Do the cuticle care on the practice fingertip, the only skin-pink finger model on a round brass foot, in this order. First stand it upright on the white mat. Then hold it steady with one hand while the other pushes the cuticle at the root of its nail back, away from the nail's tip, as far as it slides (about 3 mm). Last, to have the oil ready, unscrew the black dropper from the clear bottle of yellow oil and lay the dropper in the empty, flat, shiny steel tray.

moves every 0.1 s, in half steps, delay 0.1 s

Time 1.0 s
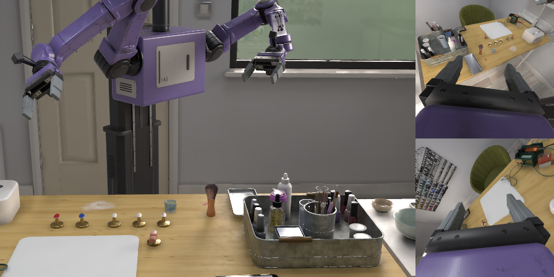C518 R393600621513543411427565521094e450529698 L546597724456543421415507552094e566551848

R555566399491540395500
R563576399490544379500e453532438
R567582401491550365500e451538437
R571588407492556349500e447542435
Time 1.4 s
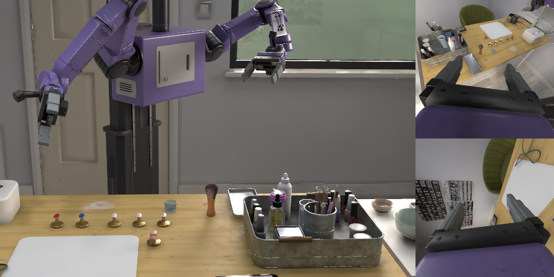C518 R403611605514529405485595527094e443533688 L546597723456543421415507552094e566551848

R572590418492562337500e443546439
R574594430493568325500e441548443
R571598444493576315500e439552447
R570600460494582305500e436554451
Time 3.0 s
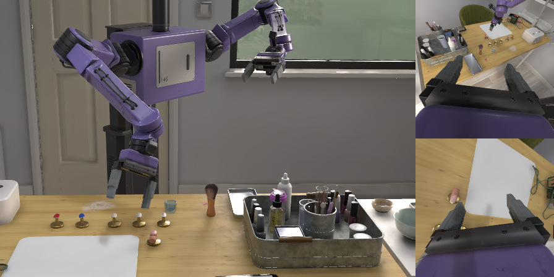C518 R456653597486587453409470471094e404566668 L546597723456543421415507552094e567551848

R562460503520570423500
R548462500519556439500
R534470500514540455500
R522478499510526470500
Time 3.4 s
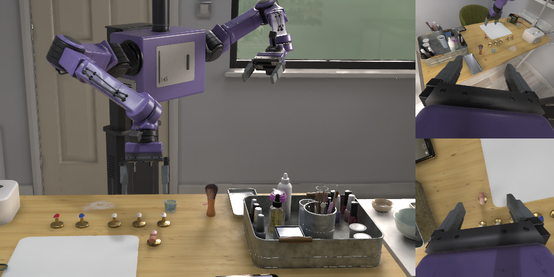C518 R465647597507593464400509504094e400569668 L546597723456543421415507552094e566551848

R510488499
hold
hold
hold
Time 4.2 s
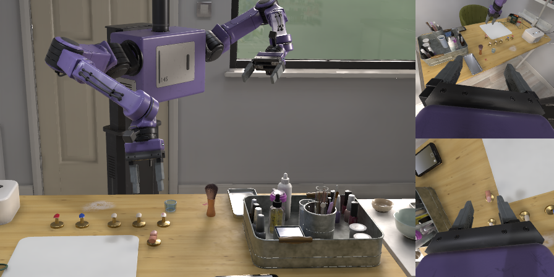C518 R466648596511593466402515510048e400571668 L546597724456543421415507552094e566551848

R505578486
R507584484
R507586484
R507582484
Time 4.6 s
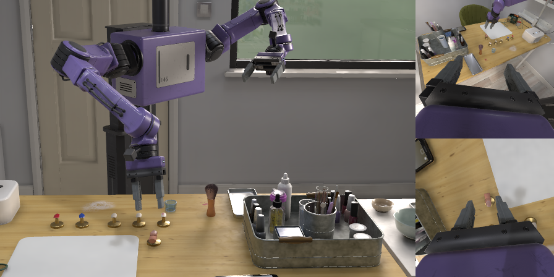C518 R467661594511593466402516510048e406574665 L546597723456543421415507551094e566551848

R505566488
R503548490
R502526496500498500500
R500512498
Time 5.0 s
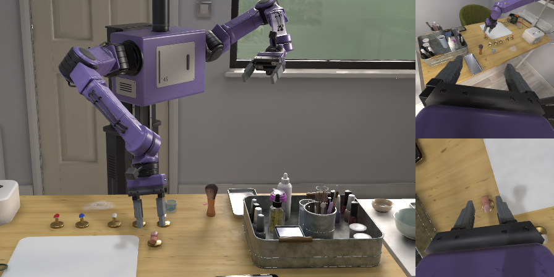C518 R468670592511593466402516510048e411578664 L546597723456543421415507552094e566551848

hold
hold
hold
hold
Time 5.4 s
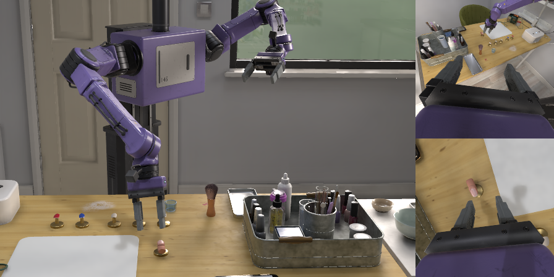C518 R468671592512593466402516509048e411578664 L546597723456543421415507552094e566551848

R505500490498496502500
R511500481496490504500
R520500463494480506500
R529500451492470510500
R533502442489466511500
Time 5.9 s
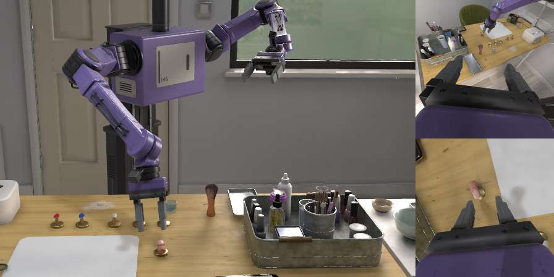C518 R469671588512593465401514503048e416580663 L546597724456543421415507552094e566551848

R533504442489466511500
R529514451492474508500
R520524463494482506500
R511534473
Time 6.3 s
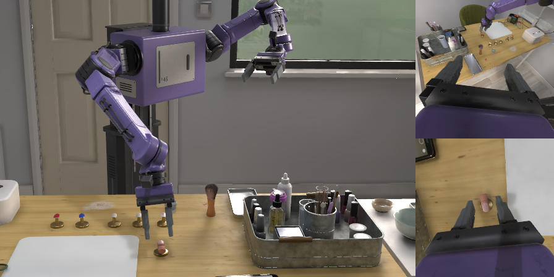C518 R475672580513592463401508485048e425585662 L546597723456543421415507551094e566551848

R507538480
R505538484
R505532488
R502520492
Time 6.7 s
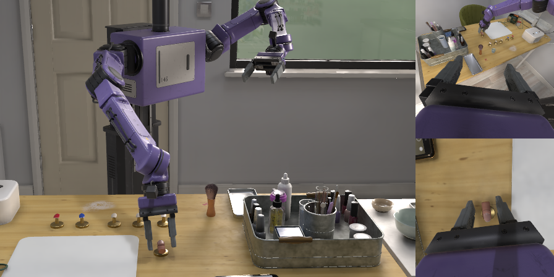C518 R476678576513592462402507482048e431592663 L546597723456543421415507552094e566551848

hold
hold
R500500500
hold
R500500500500500500460
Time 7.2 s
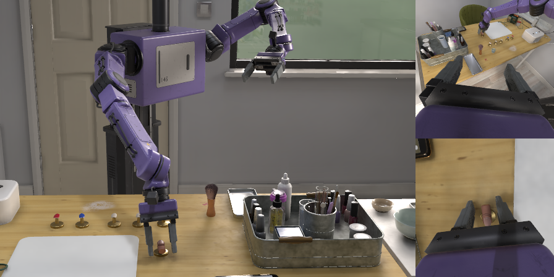C518 R476680576513591462402507482048e432594663 L546597723456543421415507552094e566551848

R500500500500500500460
R500500500500500500460
R500500500500500500481
hold
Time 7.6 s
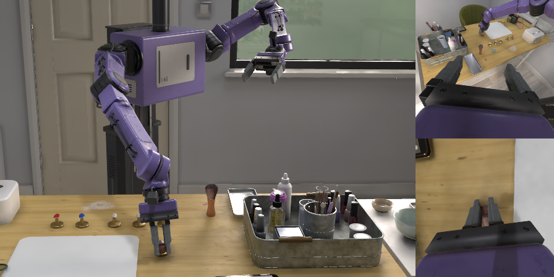C518 R476680576513591462402507482018e432594663 L546597723456543421415507552094e566551848

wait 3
R498488500
R496472502
R488444503500502500500
R480424507500508500500
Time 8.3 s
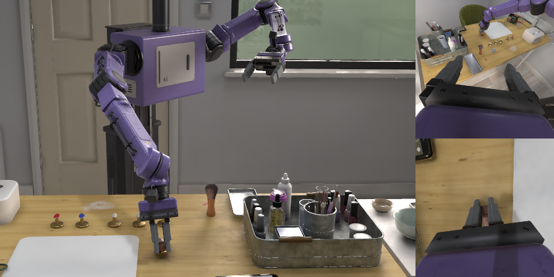C518 R476676576513591461402507482018e430591663 L546597723456543421415507552094e566551848

R465426512500528500500
R453442518502548500500
R445468519502564500500
R443486519502572500500
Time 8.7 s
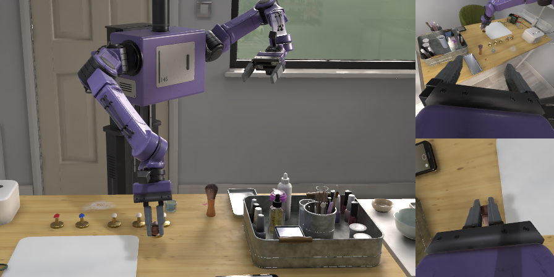C518 R469666578505591460400507503018e423581663 L546597724456543421415507552094e567551847

R443498519500576500500
R443500519500576502500
R443502521500576502500
R443502521502576502500
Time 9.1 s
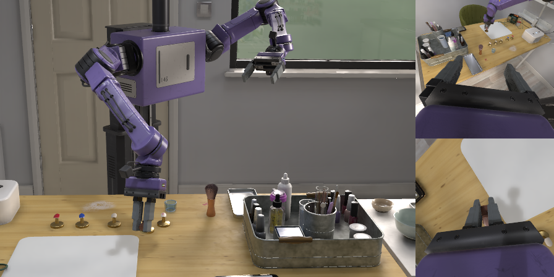C518 R460666581489591461410507543018e423577663 L546597723456543421415507552094e566551848

R445502521502576500500
R445502521500576500500
R445502523500576500500
R445502525500576502500
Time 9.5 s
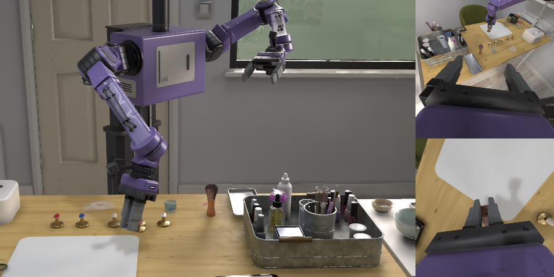C518 R451667584474592469435507576018e424577663 L546597723456543421415507552094e566551848

R447502525502574502500
R449502525502574502500
R449506525502572500500
R453510524500568500500
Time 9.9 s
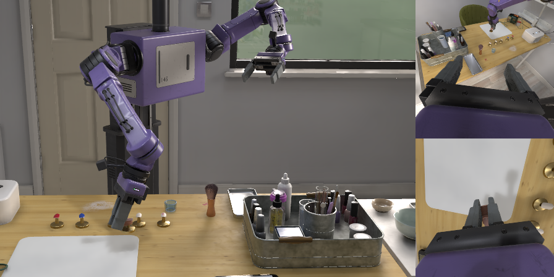C518 R443667588464592483472506596018e426579663 L546597723456543421415507552094e566551848

R459522520500556500500
R467534516500540500500
R477546511500524500500
R486550507
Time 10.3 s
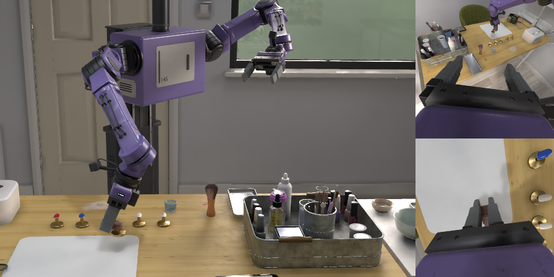C518 R437672591460592494498506600018e427584662 L546597723456543421415507552094e566551848

R490548505
R494540504
R496526502
R498512500500500500524
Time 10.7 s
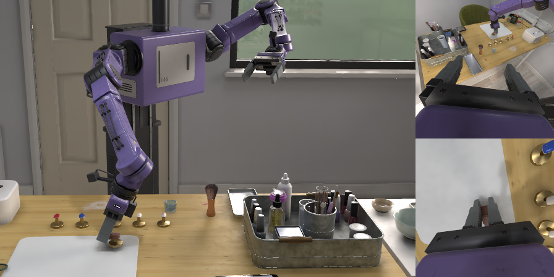C518 R435679592460592494500506600018e428588663 L546597723456543421415507552094e566551848

hold
R500502500
hold
hold
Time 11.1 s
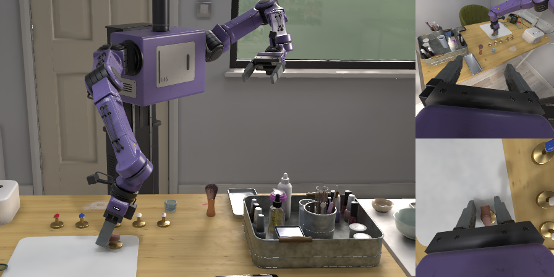C518 R435679591460592494500506600042e428589663 L546597723456543421415507552094e566551848

hold
R498498500500500494500
R498496500501498484500
R496492500502498468500
R498490502502498454500
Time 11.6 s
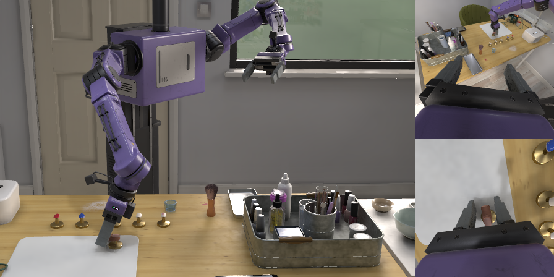C518 R435679591467594495500506600042e424587662 L546597723456543421415507552094e566551848

R498488502503498444500
R500488502503498438500
R500490500503498434500
R502492500503498432500
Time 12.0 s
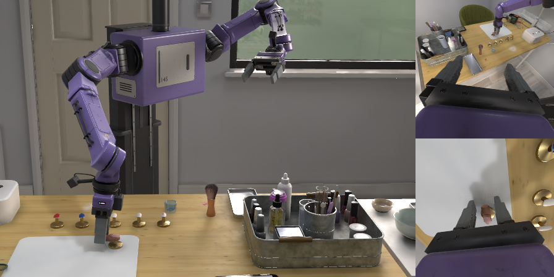C518 R435677592498600496500504600042e409585664 L546597723456543421415507552094e567551848

R504496500503498432500
R504496498503498434500
R506498498503498434500
R506500498503500434500
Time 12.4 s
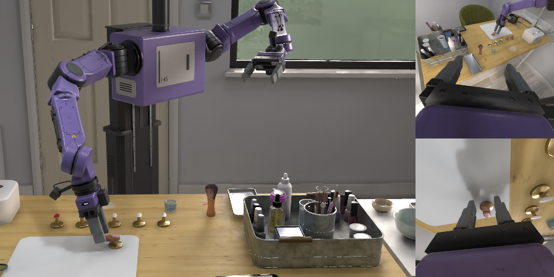C518 R436677592534594499500501600042e400590666 L546597723456543421415507552094e566551848

R506502498503500438500
R506502498501500446500
R510508499500498460500
R510514501
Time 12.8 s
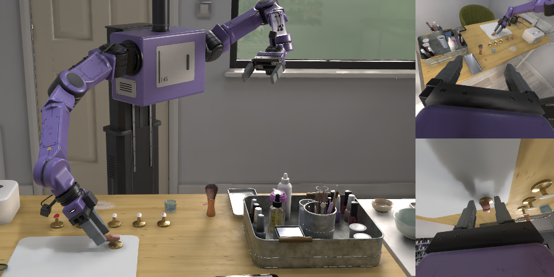C518 R437677592561579501500500600042e401597667 L546597723456543421415507552094e566551848

R510514503
R506508502500500496460
R502504500500502498460
R500500500500502500470
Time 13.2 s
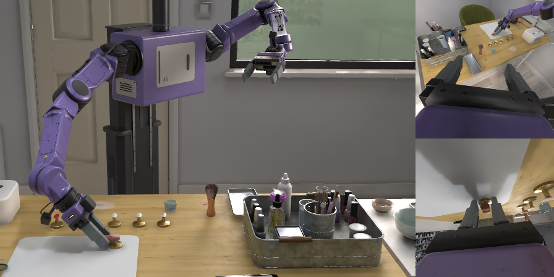C518 R438679592565576501499500600018e404600667 L546597723456543421415507552094e566551848

hold
hold
hold
hold
R502488502
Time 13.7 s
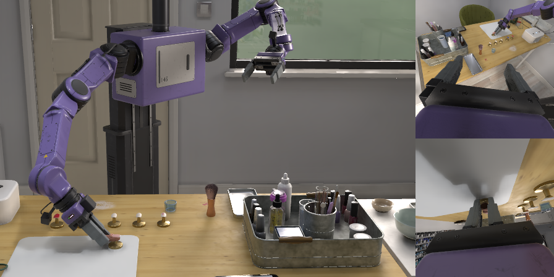C518 R438679592565576500500500600018e403600667 L546597723456543421415507552094e566551848

R506472506
R513440515
R523414527500498500500
R542402548500494498500
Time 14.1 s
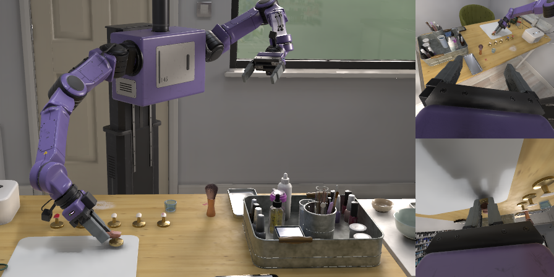C518 R439674593564577500500500600018e396593668 L546597723456543421415507552094e567551847

R559406569500490498500 L500500500500500500460
R578426588500486498500 L494506492502502500460
R591448601500482498500 L489514481502506498460
R597466609500480500500 L478532459504512496460
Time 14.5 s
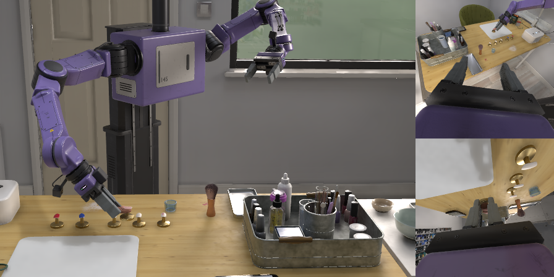C518 R448660604564577503495500600018e383588675 L545598723455543422415507552049e567550846

R598474613500478500500 L467548438508520494460
R600478613502478500500 L454562420510526495481
R600480613502478498500 L445570407512530493500
R598480613502478498500 L439574401512532493500
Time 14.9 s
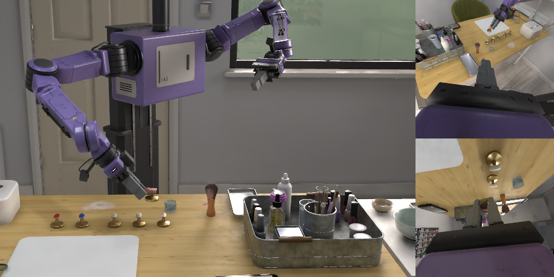C518 R464656621563577510484500599018e379588678 L540605713449548429421507562000e570550828

R598480615500478498500 L439576399512532493500
R598478615500478500500 L439578399512532493500
R598480615500478500500 L439578399510532493500
R596480613502478500500 L439578397510532493500
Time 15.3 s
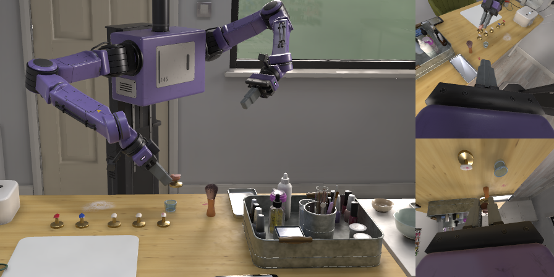C518 R480653639562577517472500596018e381587676 L531617697439555443434505575000e567555802

R596480611502478500500 L441578399512530493500e445570355
R591480607502480500500 L445572403512528493500
R583482598500482498500 L450566413510526493500
R564484579500486498500 L461550434506520492500
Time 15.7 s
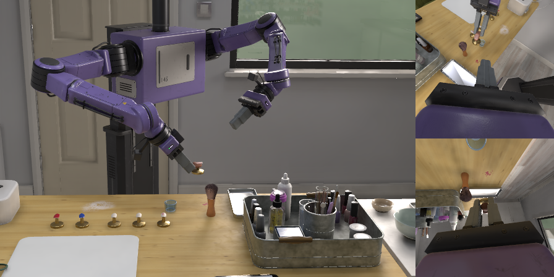C518 R495650657559577525461500592018e388585672 L522630681433561459449501586000e558566779

R545488556500490498500 L472534455504514494500
R524492531e516506493 L483518475502508496500e470524468
R511496515500496500500 L493508488e483514483
Le494506494
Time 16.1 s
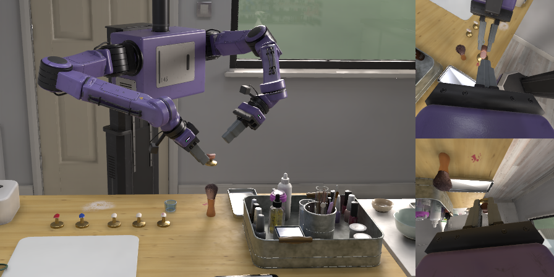C518 R503648666558576528456500590018e392585670 L517635673431564466456500590000e551573771

hold
hold
hold
L492502498
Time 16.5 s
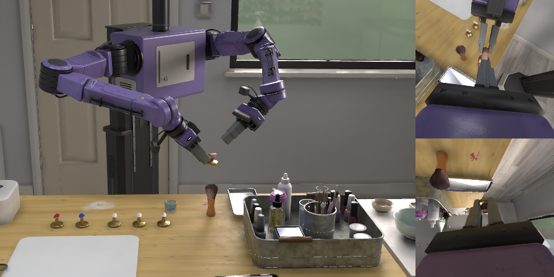C518 R503648666558576529456500590018e392586670 L517635673431564466456500590000e551573771

L484504493
L469510486
L457514480
L451516477
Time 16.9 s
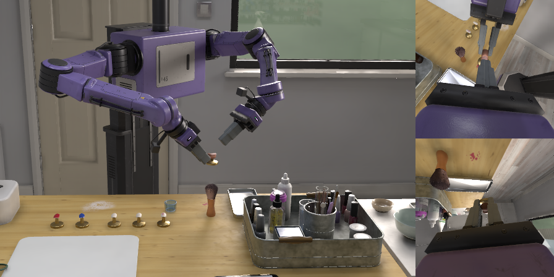C518 R503648666558577529456500590018e392586670 L513637671431564466456500590000e549574769

L455516480
L465516484
L475516489
hold
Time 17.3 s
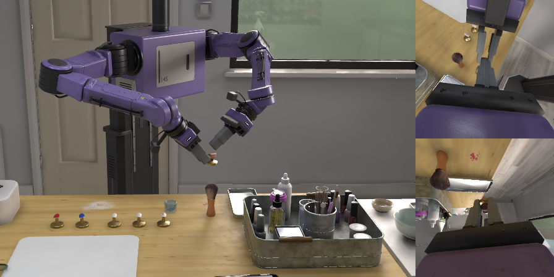C518 R503648666558576529456500590018e392586670 L507639668431564466456500590000e545576766

hold
hold
L500500500
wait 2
L500502500
L500504500
L500506502
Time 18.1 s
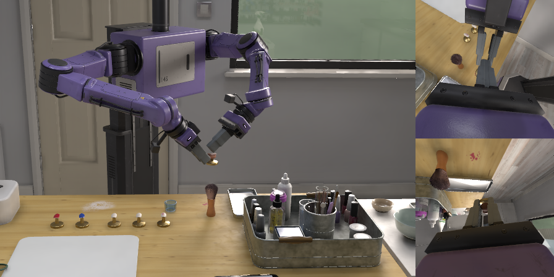C518 R503648666558576529456500590018e392586670 L506640668431564466456500590000e544577765

L500508502
L500508502
L500510500
L500510500
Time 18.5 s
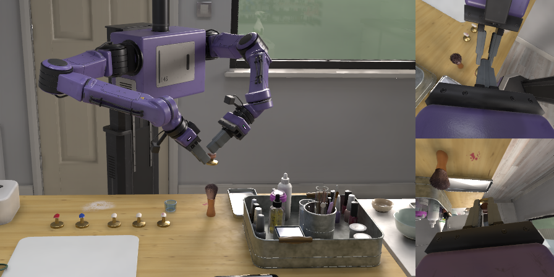C518 R503648666558577529456500590018e392586670 L506641668431564466456500590000e544578765

R500500500 L500500500
hold
hold
hold
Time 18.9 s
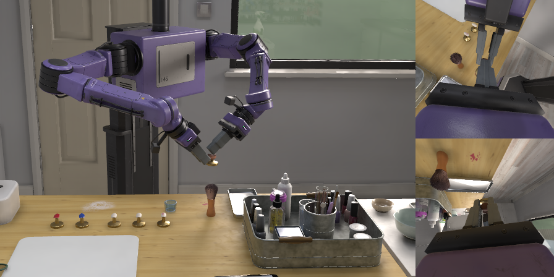C518 R503648666558577529456500590018e392586670 L506642668431564466456500590000e544578765

hold
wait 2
L496500500
L494502498
L490502495
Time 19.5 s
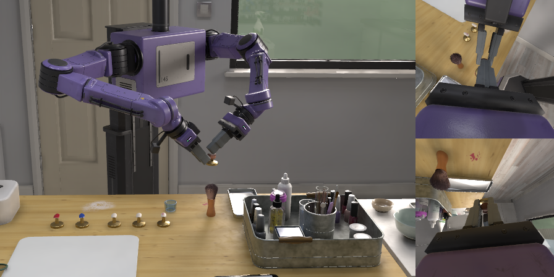C518 R503649666558576529456500590018e392586670 L506642668431564466456500590000e544578765

L488502495
L486500495
L488500495
L488500495
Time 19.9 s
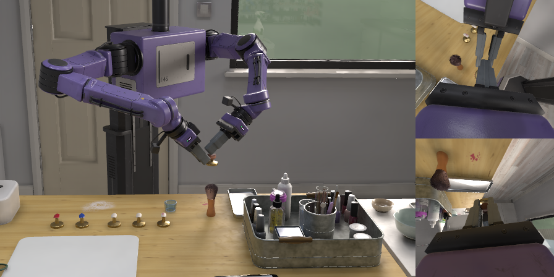C518 R503649666558577529456500590018e392586670 L504642667431564466456500590000e543578764

L486500495
R502498502
L492500498
hold
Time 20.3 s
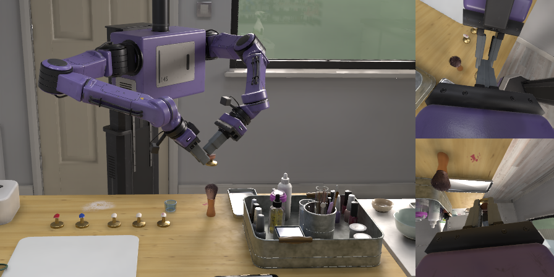C518 R502649666557577529456500590018e392586670 L503642666432565466456500590000e542578764

hold
L500496502
L510492507
L527484513
L549476523
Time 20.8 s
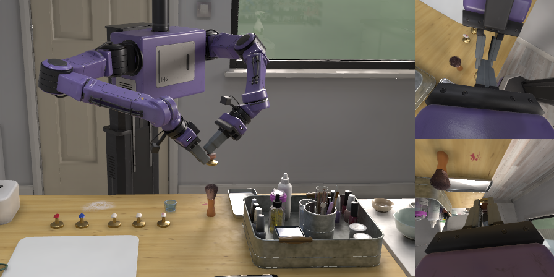C518 R503648666558576529456500590018e392586670 L504641667431565466456500590000e543577765

L561470529
L564468531
L553474529
L537480520
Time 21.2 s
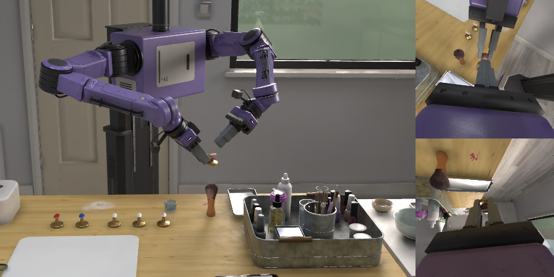C518 R503648666558576529456500590018e392586670 L514636671431564466456500590000e549573769

L519490511
hold
hold
hold
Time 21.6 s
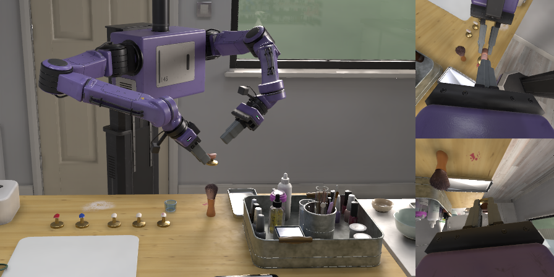C518 R503648666558576529456500590018e392586670 L517635673431564466456500590000e551572771

R490500492500502500500 L504500504496494504540
R479504477500504500500 L506500506492488508540
R458510454500508500500 L509500510487478511540
R441516431500512500500 L511498515483472513532
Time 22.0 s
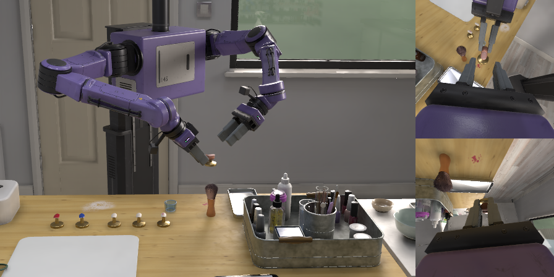C518 R500649663558576528457500590018e390586671 L517635673431561460451502587053e554571774

R422522412500516500500 L513498517481466517500
R411524399500520500500 L515498517479464517500
R405526393500520500500 L517498517479464519500
R404526389500520500500 L517498519479464519500
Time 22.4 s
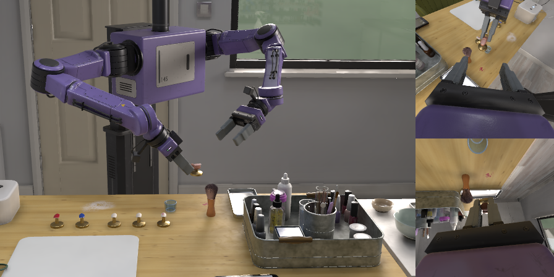C518 R487653648561576522466500594018e383587675 L520635676436549441435505576073e563572784

R402526389500520500500 L519498519479464519500
R402526389500520502500 L519498519479464519500
R402526389500522502500 L519498519479464517500
R404526389500522500500 L519498519479464517500
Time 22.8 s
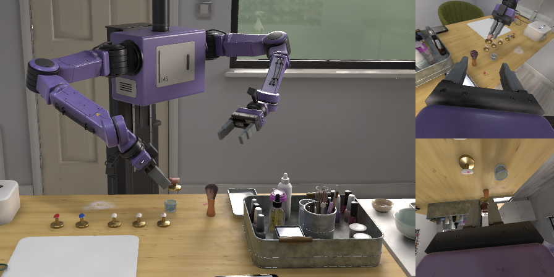C518 R471657630563576516477499597018e380588677 L522635679445535424421506561073e572582795

R402526389500522500500 L519498521477464517500
R402526389498520500500 L521498521477464519500
R402526389498520500500 L523498521477464519500
R403526391498520500500 L525498521479466519500
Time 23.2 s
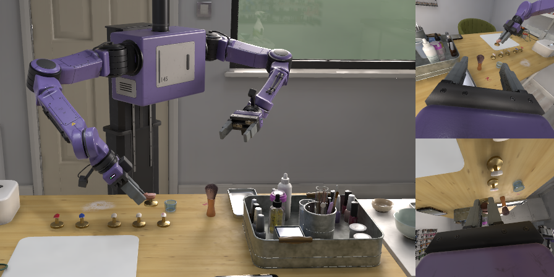C518 R455661612564576508488499599018e383588675 L525634682459520411410504543073e574603808

R413530399500520500500 L521498519481470515500
R424534412500516502500 L519500515485474511500
R441540433500512502500 L514500509490482507500
R458546452498508502500 L508500504
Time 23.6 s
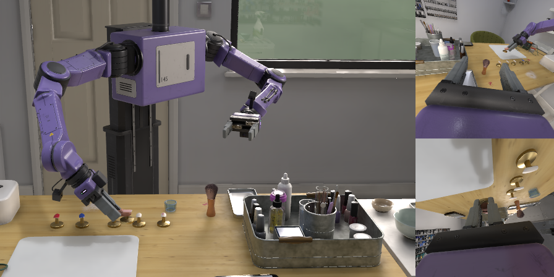C518 R442667597565576503497499600018e391590670 L528634685471510405404501529073e569621817

R474554469
R481558479
R487556487
R492546492
